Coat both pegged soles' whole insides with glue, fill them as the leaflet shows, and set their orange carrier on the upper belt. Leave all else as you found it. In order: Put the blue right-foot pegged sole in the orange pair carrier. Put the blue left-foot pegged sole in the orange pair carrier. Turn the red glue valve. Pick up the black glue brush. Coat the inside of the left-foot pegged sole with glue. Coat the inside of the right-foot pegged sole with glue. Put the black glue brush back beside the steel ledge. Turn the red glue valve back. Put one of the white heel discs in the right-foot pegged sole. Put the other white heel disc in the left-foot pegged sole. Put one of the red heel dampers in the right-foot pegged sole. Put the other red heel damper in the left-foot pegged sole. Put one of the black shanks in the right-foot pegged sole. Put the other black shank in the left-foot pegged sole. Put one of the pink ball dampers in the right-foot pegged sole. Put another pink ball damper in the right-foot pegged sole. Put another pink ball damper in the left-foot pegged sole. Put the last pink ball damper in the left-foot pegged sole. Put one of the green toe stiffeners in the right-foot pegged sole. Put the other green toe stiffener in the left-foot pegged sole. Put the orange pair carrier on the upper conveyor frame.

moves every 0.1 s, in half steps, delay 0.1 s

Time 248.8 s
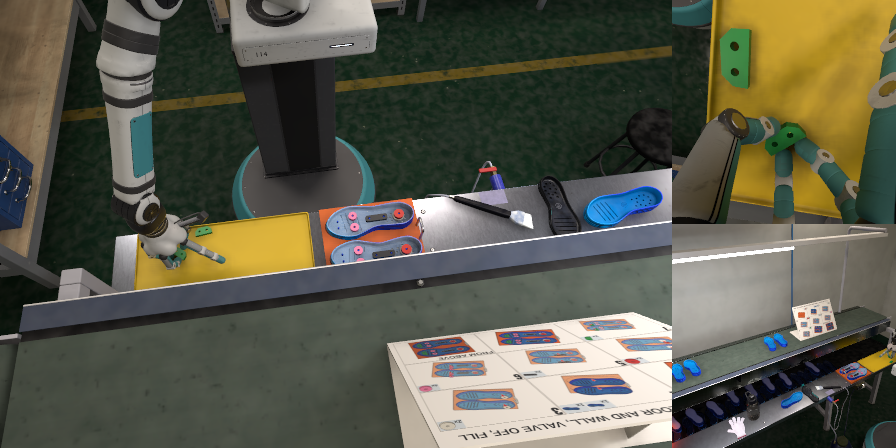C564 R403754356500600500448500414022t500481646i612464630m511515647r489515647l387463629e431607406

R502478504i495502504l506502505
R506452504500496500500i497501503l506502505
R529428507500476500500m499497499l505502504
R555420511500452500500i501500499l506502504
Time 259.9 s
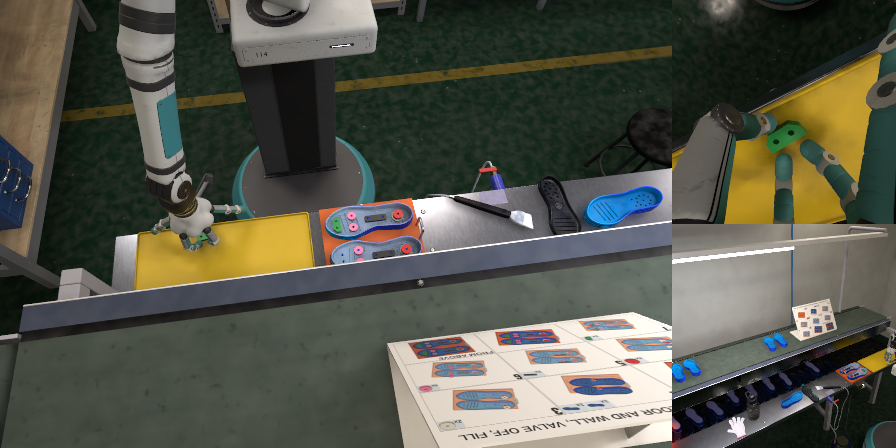C564 R418754367500600500527500404033t500475646i612464630m514520646r486519646l387464629e437599407

hold
Rt500504500m498496500r503497500
Rt500504500m498497500r502497500
hold
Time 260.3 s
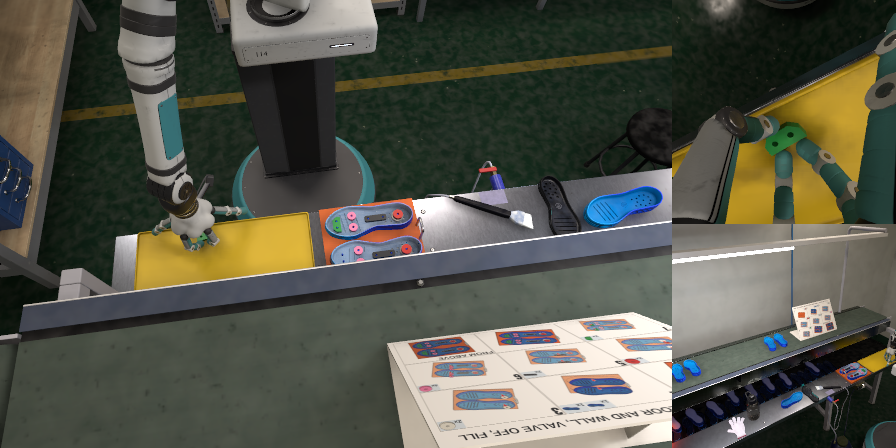C564 R418754367500600500527500404023t500480646i611464631m511516646r489515646l387464629e437600407

Rt500502499i501499499m499498499r501498499l501500501
R500504504t500502498i498500501m498498498r502498498l503501503
R500500504t500504498i496501503m498497498r503497498l505501504
R502480504i496502504r502497499l506502505
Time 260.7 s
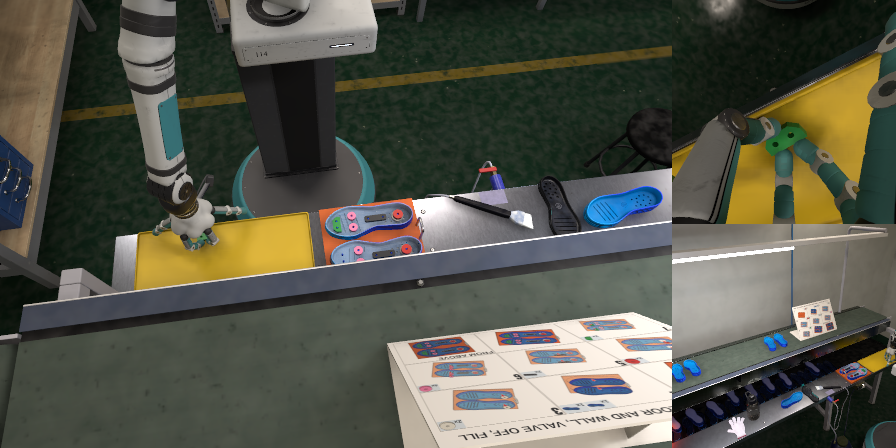C564 R418755367500600500527500404020t500481645i609464632m510514646r490514646l389464631e437600407

R507454501500498500500t500503499i494502505l506502505
R529426496500482500500i494502505l505502504
R554418489500466500500i496501503l506502504
R587442484500454500500l506502504
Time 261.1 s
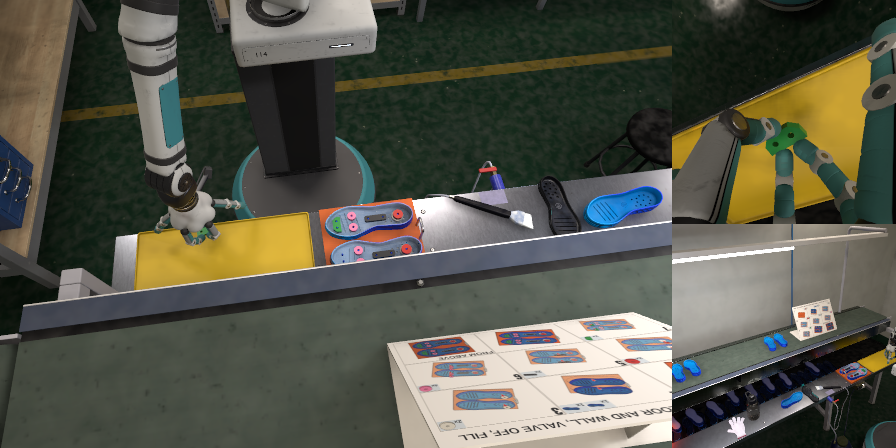C564 R424741366500600500539500408019t500481646i603467638m510514646r490514646l397467637e444590412

R610474478500448500500
R620494476502446499500
R620498476502446499500i499500500m499497500r501497499l503501502
R619498476500446500500
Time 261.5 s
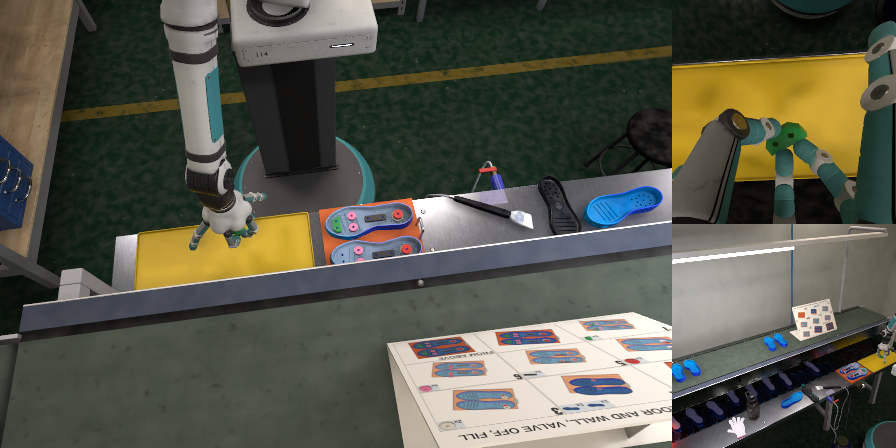C564 R446738362500600501568501426019t500481646i602467638m510514646r490514646l401468639e454587411

R619498476499446498500i498501501
R620498476499446498500i497501502
R620498476499446498500
R619500476499446498500
